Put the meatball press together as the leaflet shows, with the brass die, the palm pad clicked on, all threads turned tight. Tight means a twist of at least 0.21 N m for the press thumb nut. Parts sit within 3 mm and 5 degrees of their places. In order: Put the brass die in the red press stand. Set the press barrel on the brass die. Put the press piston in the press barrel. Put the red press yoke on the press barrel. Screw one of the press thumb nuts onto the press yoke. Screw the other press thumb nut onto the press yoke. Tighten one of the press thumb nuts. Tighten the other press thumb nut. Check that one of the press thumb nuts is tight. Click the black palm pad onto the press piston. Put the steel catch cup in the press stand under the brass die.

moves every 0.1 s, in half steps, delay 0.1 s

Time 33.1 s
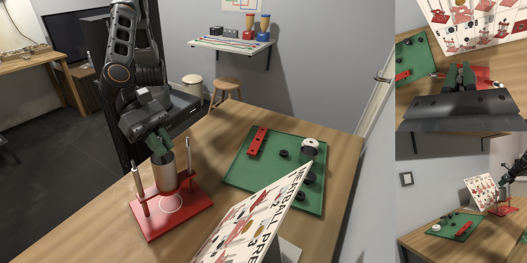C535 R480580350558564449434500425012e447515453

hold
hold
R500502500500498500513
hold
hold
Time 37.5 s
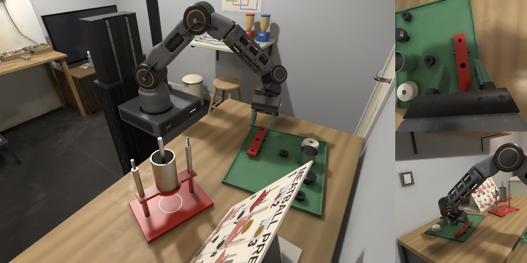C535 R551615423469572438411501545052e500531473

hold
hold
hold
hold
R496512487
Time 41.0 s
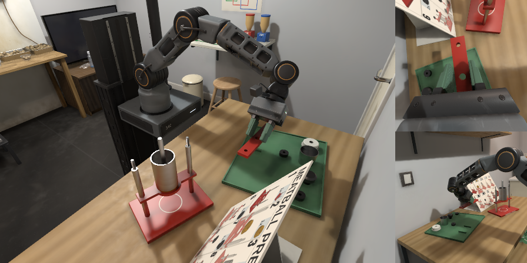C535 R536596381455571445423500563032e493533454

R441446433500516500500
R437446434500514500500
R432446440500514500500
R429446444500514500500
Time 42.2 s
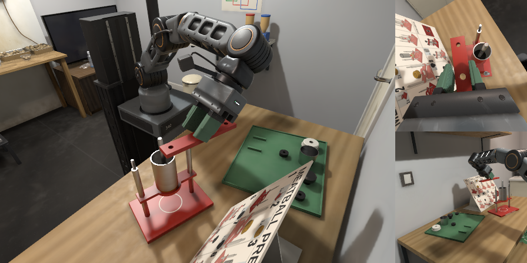C535 R495565347442572462444500583032e478535437

hold
hold
hold
R477498507
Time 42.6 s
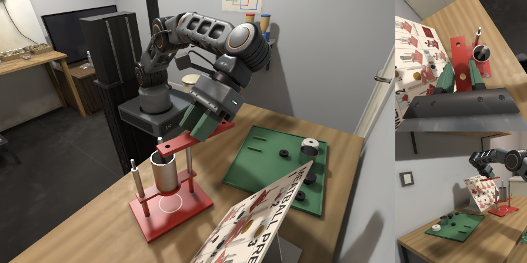C535 R495565347442572462445500583032e478535437

R452498513
R429494518498502498500
R420496521
R429502518
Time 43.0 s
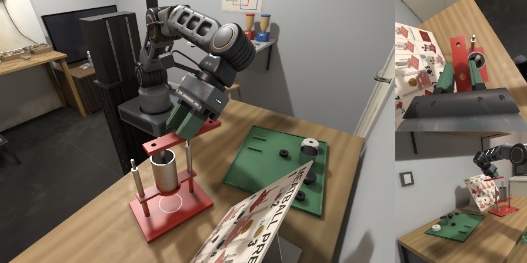C535 R485565349442572462445500583032e471528441

R445506514
R473512508
R493518503
R502524500
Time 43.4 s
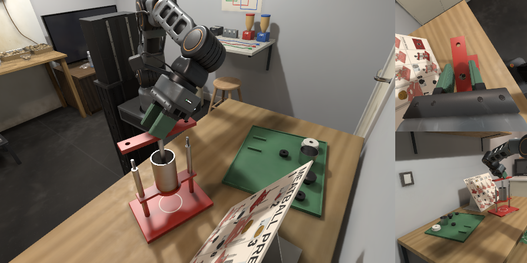C535 R473566352442572462445501584032e465522446

R502528500
R500530502
R500528502
R500530500
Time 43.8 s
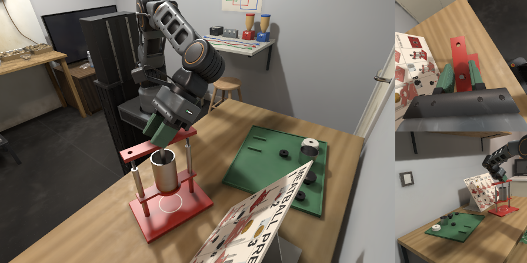C535 R473573352442572462445501584032e465522446

R502532500
R502528502
R502522502
R500510500
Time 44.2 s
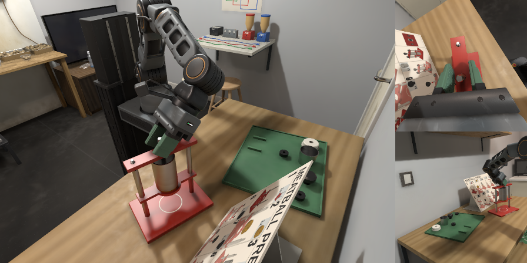C535 R473580352442572462445501584032e466523445

hold
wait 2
R500500502500500500513
hold
hold
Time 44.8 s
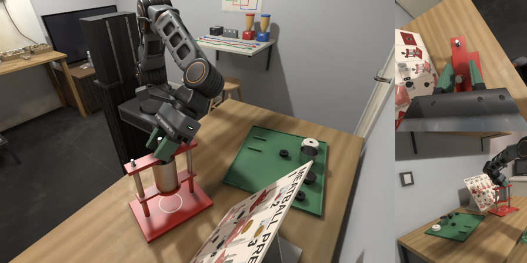C535 R473582352442572462445501584032e466523444

R500500500
hold
hold
hold
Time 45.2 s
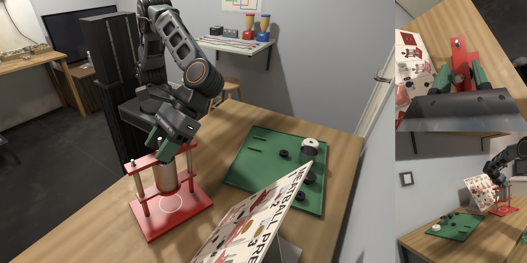C535 R473582352442572462445501584045e466523444

hold
R515482508
R532460519
R539438524
R540426520500498500500
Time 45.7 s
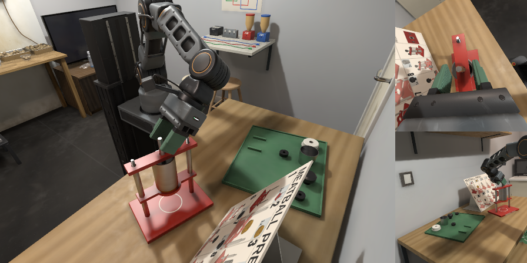C535 R478576355442572462445501584045e467523446

R537446497496486501500
R534478473493472505500
R534500460493466507500
R536510461491464507500
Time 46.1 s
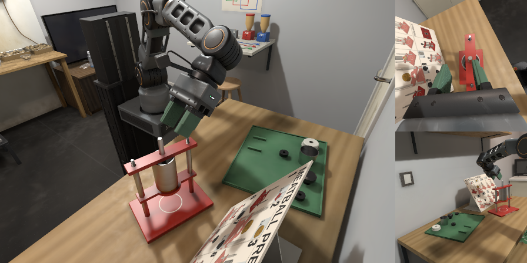C535 R486566352447570452434502575045e468521449

R539516465491462507500
R541520469491462507500
R544522472493462507500
R548522476495464505500
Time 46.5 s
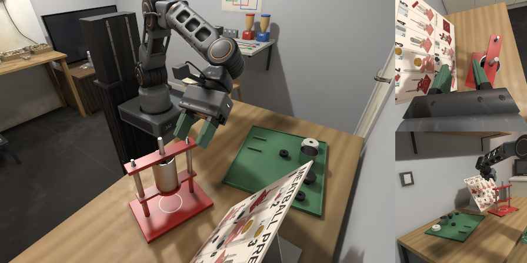C535 R494570345460563434416502554045e470522448

R549522479495464505500
R551524483495462507500
R552526489495462505500
R553528493495462505500
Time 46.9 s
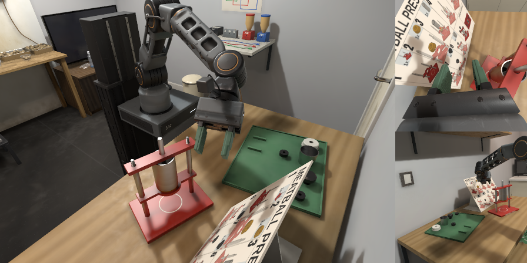C535 R506575341477559423404499528045e472523447

R553528497497462506500
R557528500497462506500
R556528504497464504500
R555530510499462504500
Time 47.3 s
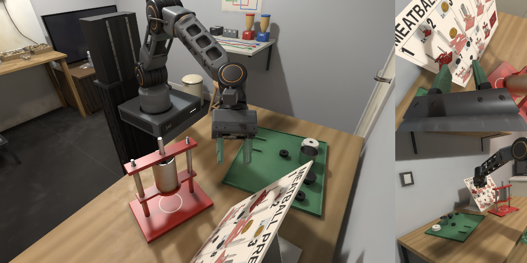C535 R518581341497557418400495500045e473524447

R553530514499462506500
R554530518499462506500
R555532524501462504500
R553532528501462504500
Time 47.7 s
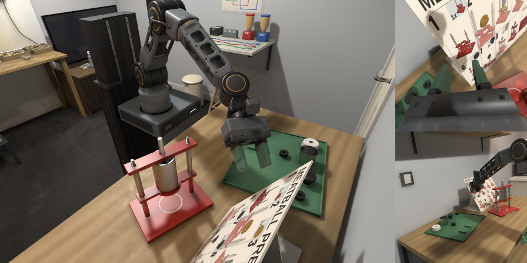C535 R530588344519557420405491471045e475525447

R550532531501462504500
R550534533502462502500
R549534537502464502500
R544534543504464503500
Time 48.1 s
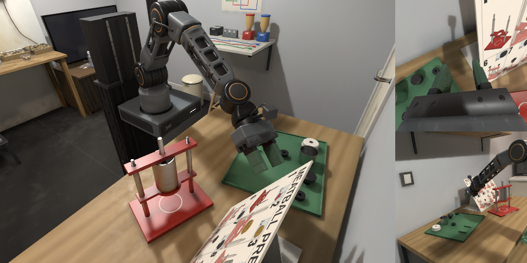C535 R541596352539558429417489445045e476526447

R544534547504462503500
R541534550504462503500
R539532554504462503500
R536532558506462503500
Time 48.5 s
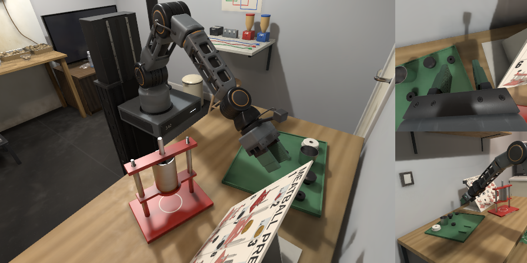C535 R551603362556561444436488424045e478527446

R532532559506462501500
R530532561506462501500
R525530564506462501500
R523528568506462501500
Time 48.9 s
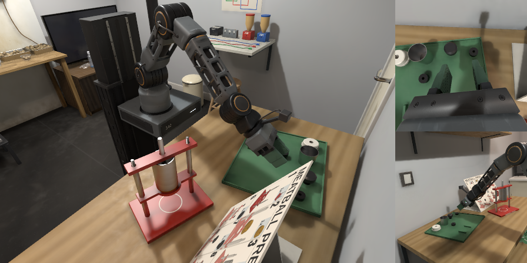C535 R558610376569564465461491408045e479528446

R521526568506462499500
R516524569508464499500
R511522568508464499500
R507520564508466499500
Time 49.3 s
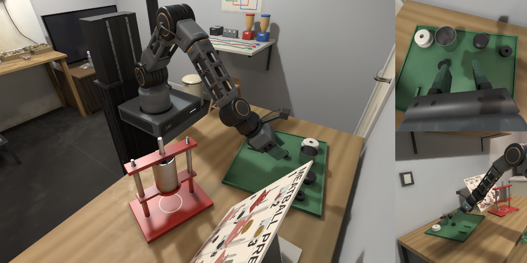C535 R561615391575565488488496401045e481529446

R505514549506474499500
R503508533504484499500
R499504518502492500500
hold
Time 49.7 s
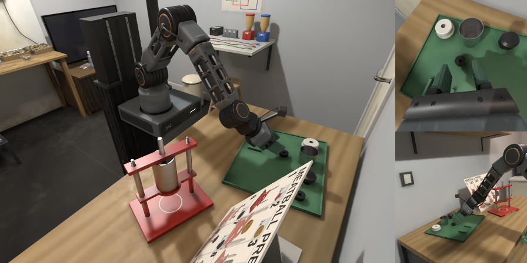C535 R562618401576564504505500400045e482530446

R500500500
hold
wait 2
R516512500
R532524503
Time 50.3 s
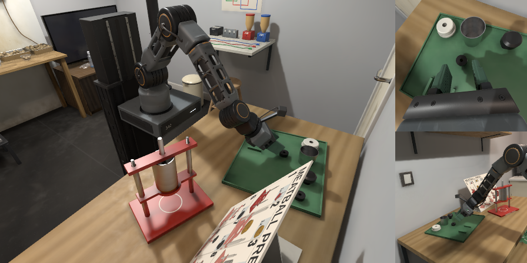C535 R562618401576565504506500400045e482530446

R540532502
R538530501500500498500
R530524502
R520518501500500500500
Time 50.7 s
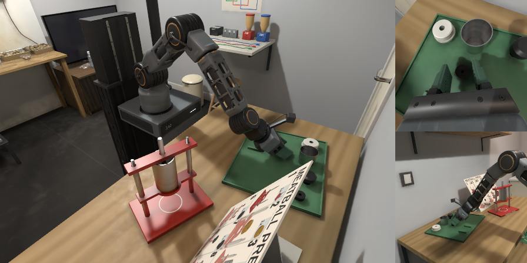C535 R571625402577564505506500400045e487536444

R510508499
hold
hold
R500498500500500500460
R500500500500500500460
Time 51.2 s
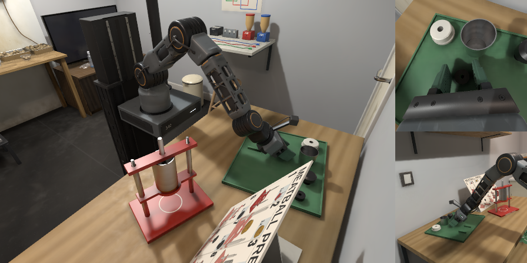C535 R573627402576564505506500400045e489538444

R500500500500500500460
hold
R500500500500500500460
R500500500500500500466
hold
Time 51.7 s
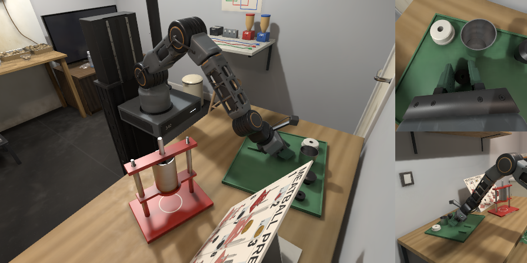C535 R573627402576564505506500400030e489538444

hold
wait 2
R498476498
R493452491500502500500
R474444470500506498500
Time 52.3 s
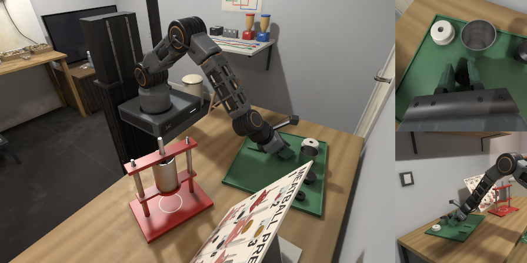C535 R573625402576564505506500400029e489537444

R457448447500510498500
R443452431500514498500
R435456428500516498500
R433456432500514498500
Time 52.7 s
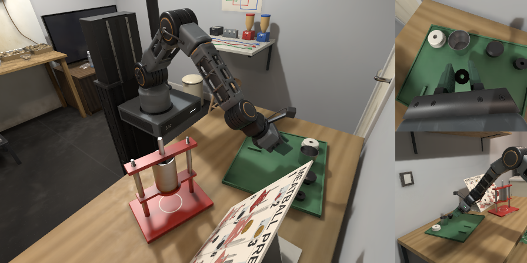C535 R564613391577563499499500400029e482532444

R435452434501514496500
R434448436501514496500
R434444440500514498500
R433440444500514498500
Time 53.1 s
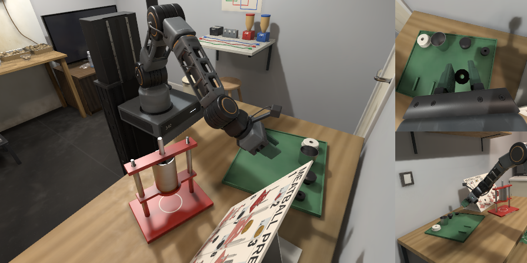C535 R550603376579561491488501401029e473528442

R433438448498512498500
R430438452498512498500
R430436456500512498500
R427434459500512500500
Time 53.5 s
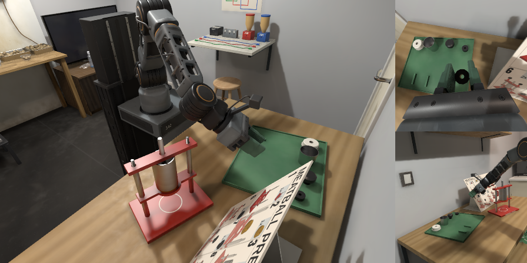C535 R535589364578560483478501402029e464524443

R424436463500514500500
R424436467500514500500
R421438471500514502500
R417440474500516502500
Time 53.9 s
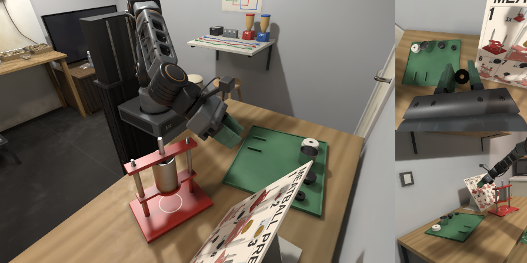C535 R518575356577559475468501405029e457520446

R414444480502516502500
R409452483502516502500
R404462482501518504500
R399478488501518504500
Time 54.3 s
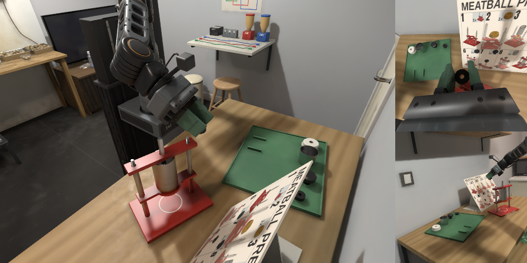C535 R499563351572561467457501410029e451517450

R398494490501518504500
R398514494500520502500
R402530496500520502500
R407540501502518502500
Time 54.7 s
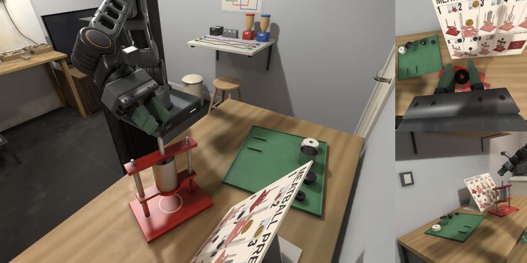C535 R477561348565563457444501417029e444515453

R417542504502514502500
R437534505502512502500
R457522506502508502500
R479510503500504502500
